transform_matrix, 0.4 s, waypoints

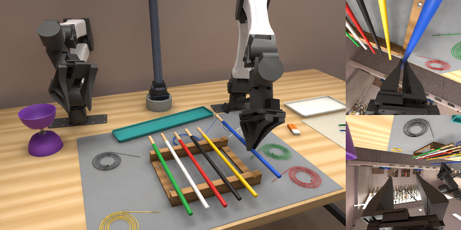R 272 -263 152, 80 38 -46, -52 82 -23, 59. L 431 172 75, 58 -14 -80, -11 96 -25, 9. Camera 994 -159 497, -86 19 -47, 21 98 1
right matrix: -0.287 -0.520 0.804 0.272 -0.422 0.822 0.381 -0.263 -0.860 -0.230 -0.456 0.152; gripper: 0.059
left matrix: -0.809 -0.109 0.577 0.431 -0.232 0.962 -0.145 0.172 -0.539 -0.251 -0.804 0.075; gripper: 0.009

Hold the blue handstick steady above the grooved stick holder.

right matrix: -0.185 -0.772 0.608 0.279 -0.552 0.594 0.585 -0.183 -0.813 -0.228 -0.536 0.162; gripper: 0.053
left matrix: -0.821 -0.132 0.555 0.412 -0.243 0.961 -0.130 0.227 -0.517 -0.242 -0.821 0.095; gripper: 0.000
